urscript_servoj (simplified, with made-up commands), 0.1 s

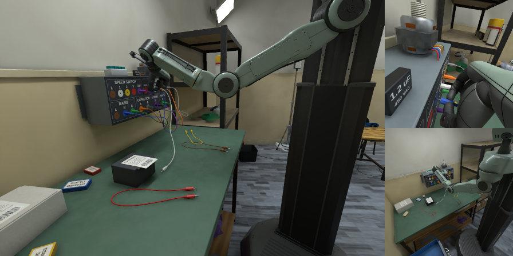R joints 58 54 67 -52 -102 95, 312 -719 1110, -1 -48 -88, -96 -23 14, 0, tips 22 43 129, 25 67 131, 8 54 77, -13 51 68. Torso joints 636. Base. Camera 868 90 1173, -69 -67 -28, -69 73 -3
servoj([1.0183, 0.9370, 1.1762, -0.9130, -1.7722, 1.6652])
rq_move(255)
set_thumb([0.022, 0.043, 0.129])
set_index([0.025, 0.067, 0.131])
set_middle([0.008, 0.054, 0.077])
set_ring([-0.013, 0.051, 0.068])
set_torso([0.636])
set_base([0.000, 0.000, 0.0000])

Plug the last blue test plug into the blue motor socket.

servoj([1.0218, 0.9541, 1.1388, -0.9088, -1.7593, 1.6812])
set_thumb([0.026, 0.068, 0.113])
set_index([0.029, 0.044, 0.115])
set_middle([0.008, 0.054, 0.076])
set_ring([-0.013, 0.052, 0.068])
set_base([0.000, 0.000, -0.0005])
